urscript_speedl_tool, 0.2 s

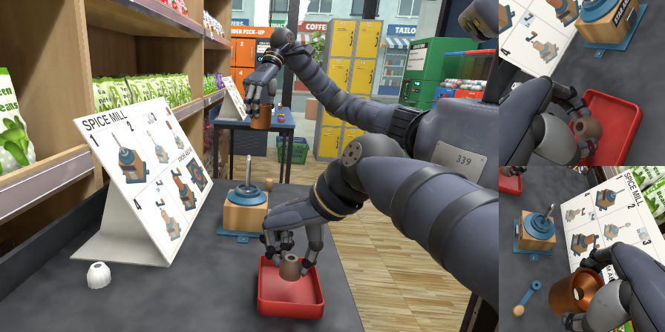R 40 120 873, 1 100 0, -62 1 -78, 51, tips 16 14 125, 23 80 125, 6 80 125, -10 43 56, -22 42 51. L 81 299 430, 0 100 0, 77 0 -63, 27, tips 15 -24 124, 23 -66 125, 6 -67 125, -10 -43 56, -22 -41 51. Base. Camera 1198, 1 31 95, 100 -4 0

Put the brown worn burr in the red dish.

speedl(in_tool([0.000, 0.000, 0.000, 0.00, 0.00, 0.00]), a=5) # right
rq_move(159) # right
set_thumb([0.000, 0.000, 0.000]) # right
set_index([0.000, 0.000, 0.000]) # right
set_middle([0.000, 0.000, 0.000]) # right
set_ring([0.000, 0.000, 0.000]) # right
set_little([0.000, 0.000, 0.000]) # right
speedl(in_tool([-0.001, 0.001, 0.093, 0.03, -0.01, 0.04]), a=5) # left
rq_move(223) # left
set_thumb([0.000, 0.000, 0.000]) # left
set_index([0.000, 0.000, 0.000]) # left
set_middle([0.000, 0.000, 0.000]) # left
set_ring([0.000, 0.000, 0.000]) # left
set_little([0.000, 0.000, 0.000]) # left
set_base([0.000, 0.000, 0.00])
